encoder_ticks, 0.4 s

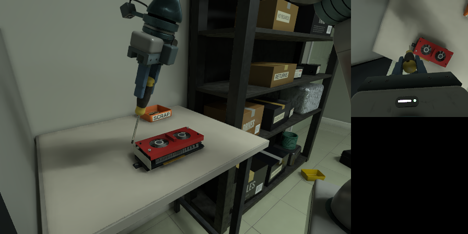R joints 5 21 52 81 -27 71 -146, 542 276 242, 32 7 -95, 24 -97 1, 31. Torso joints 341. Base. Camera 228 559 332, 58 -74 -35, -78 -62 0
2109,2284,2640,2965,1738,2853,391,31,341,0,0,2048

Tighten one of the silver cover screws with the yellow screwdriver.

2100,2375,2662,2830,1760,3036,205,0,341,0,0,2048
